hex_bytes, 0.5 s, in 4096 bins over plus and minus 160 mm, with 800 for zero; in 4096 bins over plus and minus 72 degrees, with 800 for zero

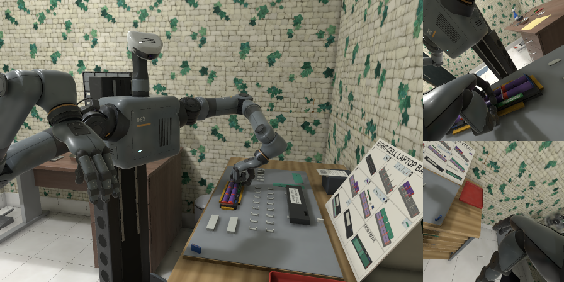R -239 224 558, 0 100 -1, 78 0 -62, 96, tips 17 -13 122, 29 106 123, 6 107 125, -18 107 121. L 123 431 1094, -12 99 4, 99 12 0, 0, tips 17 -36 108, 24 -53 109, 6 -45 63, -14 -43 57. Base. Camera 461, 0 22 98, 100 -2 0

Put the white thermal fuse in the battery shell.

8008008008008008000008008008008008008008008008008008008008027F278B800800800F318058327FC80E79E8008008028527FF80F843800800800
